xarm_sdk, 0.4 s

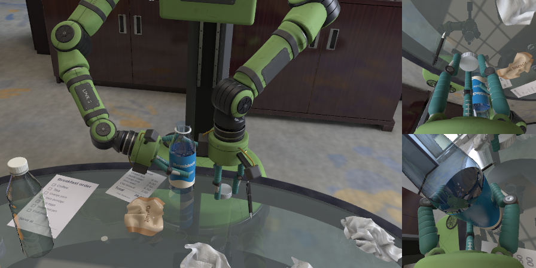R 443 5 72, 1 97 -26, 100 -1 0, 85. L 553 96 96, -1 0 -100, 89 -45 -1, 38. Camera 1234 90 666, -84 -6 -54, -11 99 5
right.set_servo_cartesian([442.9, 5.0, 72.0, -180.0, -75.0, 89.2])
right.set_gripper_position(708)
left.set_servo_cartesian([553.2, 95.6, 95.5, -179.2, 0.2, 63.0])
left.set_gripper_position(317)

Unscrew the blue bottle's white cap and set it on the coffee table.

right.set_servo_cartesian([442.8, 4.7, 72.1, -180.0, -75.2, 89.2])
right.set_gripper_position(659)
left.set_servo_cartesian([553.7, 94.1, 22.2, -179.8, 0.1, 63.1])
left.set_gripper_position(258)
